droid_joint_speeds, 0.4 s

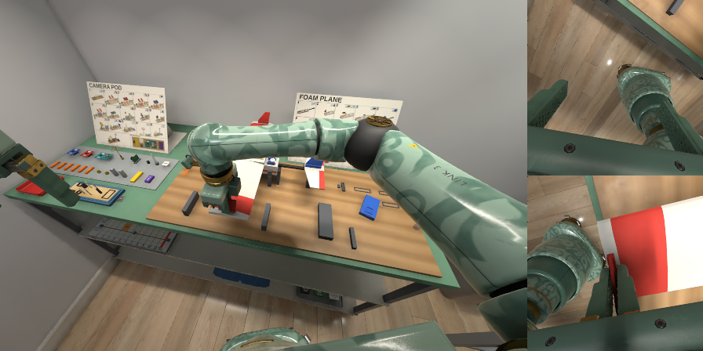R joints 92 4 -91 88 119 -106 48, 433 52 155, -1 1 -100, 94 -33 -1, 7. L joints 138 74 -109 122 155 -126 93, 365 342 330, 0 0 -100, 0 -100 0, 110. Torso joints 327. Base. Head -8 46. Camera 150 -11 564, 69 -10 -72, -14 -99 0

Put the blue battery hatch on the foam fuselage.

[0.00, 0.00, 0.00, -0.01, 0.00, 0.00, -0.01, 0.88, 0.00, 0.00, 0.00, 0.00, 0.00, 0.00, 0.00, 0.00, 0.000, 0.000, 0.000, 0.000, 0.00, 0.00]
